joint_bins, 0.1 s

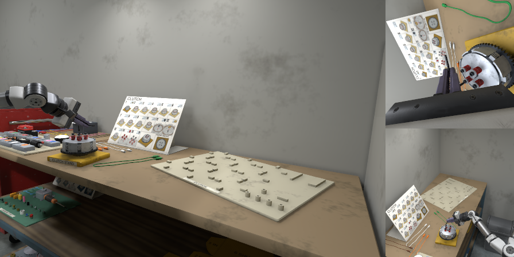R joints -82 70 92 128 149 58 -141, 787 89 156, 85 -5 -52, -52 2 -85, 4. Torso joints 680. Base. Camera 69 -730 299, 90 41 -14, 42 -91 4

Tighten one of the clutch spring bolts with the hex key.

128 127 128 127 129 128 128 1 128 128 128 128
